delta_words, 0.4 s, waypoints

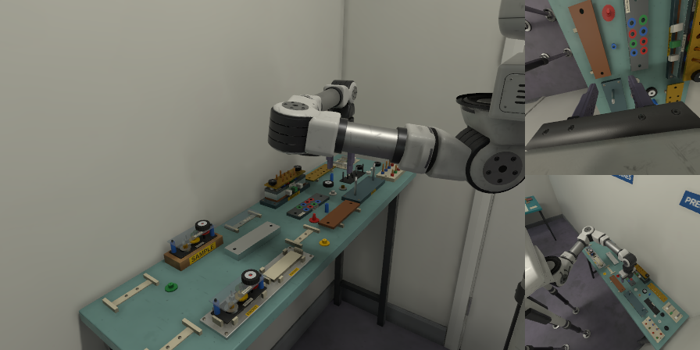R 215 409 1014, 0 100 0, -77 0 64, 55. Base. Camera 1347, -2 39 92, 100 5 0

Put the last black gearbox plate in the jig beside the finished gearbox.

R right 60 down 3 away 133 tipaway 0 B500500500
